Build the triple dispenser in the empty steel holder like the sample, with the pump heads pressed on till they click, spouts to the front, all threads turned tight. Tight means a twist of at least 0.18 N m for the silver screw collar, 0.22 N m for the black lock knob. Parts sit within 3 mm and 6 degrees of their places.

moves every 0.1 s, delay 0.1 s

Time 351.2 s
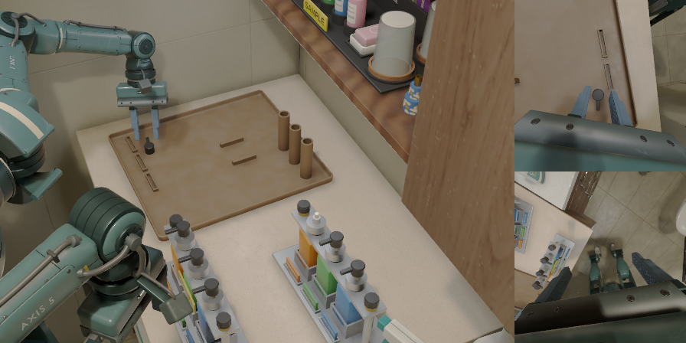C543 R463682364499600500461500408110e413638309 L433755552502592462400500495033e380672529

L500517501
L500521501
L500520501501500501500
L500514500
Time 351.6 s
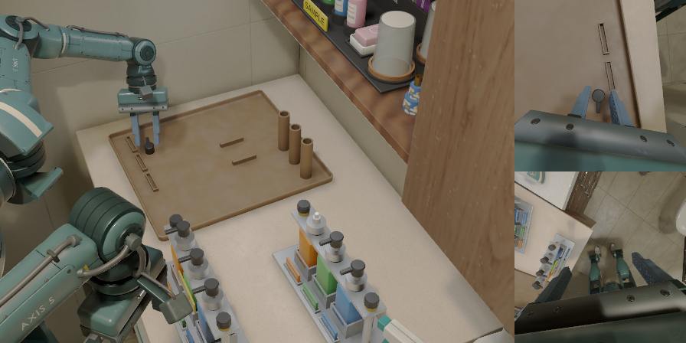C543 R463682365499600500461500408110e413638309 L433760552502592462400500495033e382675530

L500507500
hold
L500501500
L500500500500500500482
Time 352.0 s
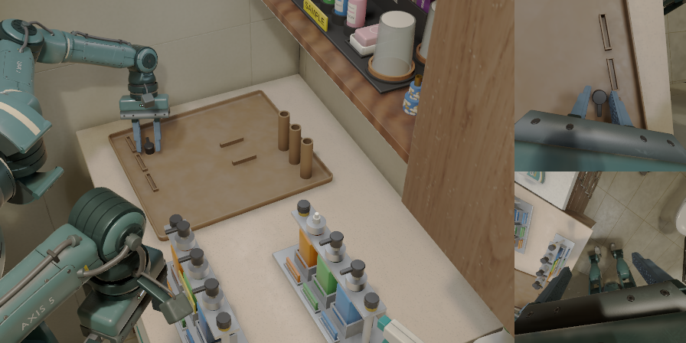C543 R463682365499600500461500408110e413638309 L433764552501593463400499495033e383677530

L500500500
hold
hold
hold
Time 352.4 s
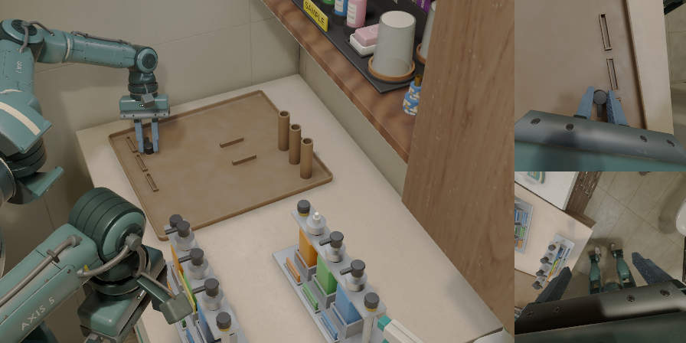C543 R463682365499600500461500408110e413638309 L433764552501593463400499495023e383677530

L500500500500500500491
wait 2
L502487498500499500500
L506475494500496500500
L518472482500489500500
L531476470499483500500
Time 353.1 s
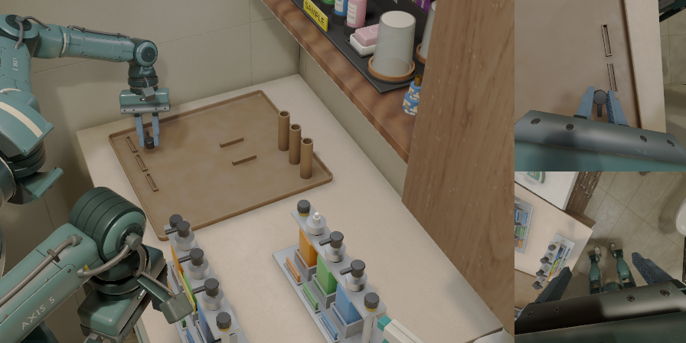C543 R463682365499600500461500408110e413638309 L435758551503593463400499491023e382674529

L539480464499479500500
L541483463499477499500
L541484462499477499500
L540483462499477500500
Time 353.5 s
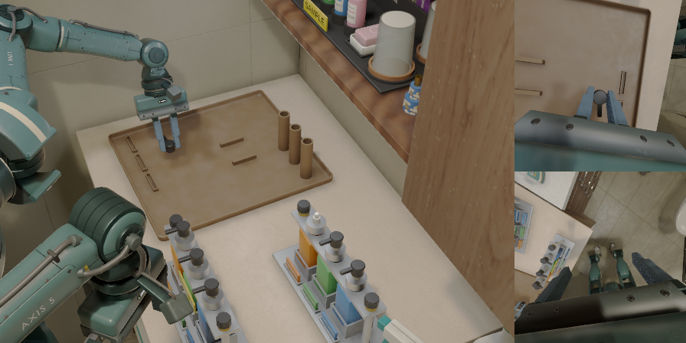C543 R463682365499600500461500408110e413638309 L451750536514593465408499461023e380668529

L540483463500477500500
L540484463500477500500
L540484463499477500500
L540484463499477500500
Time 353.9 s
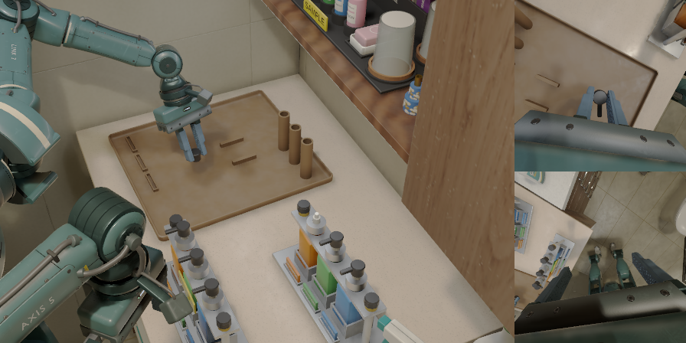C543 R463682365499600500461500408110e413638309 L468743520524593472425499434023e385662529

L540484463499477500500
L539484464500477500500
L539484464500476500500
L540483463499476500500
